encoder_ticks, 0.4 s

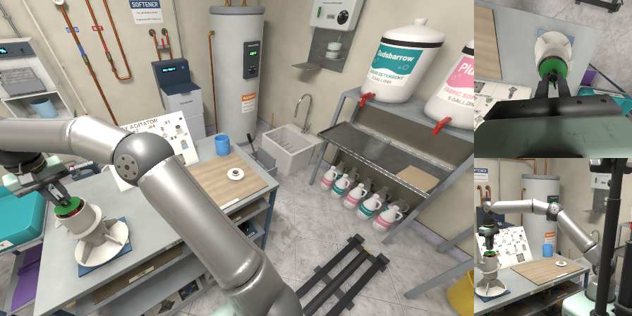R joints -17 45 36 57 -25 85 30, 572 355 289, 0 0 -100, -29 96 0, 17. Torso joints 535. Base. Camera 4 104 736, 64 -41 -65, -54 -84 0
1859,2561,2461,2698,1763,3012,2388,17,535,0,0,2048

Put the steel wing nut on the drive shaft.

1861,2563,2459,2704,1763,3004,2389,0,535,0,0,2048
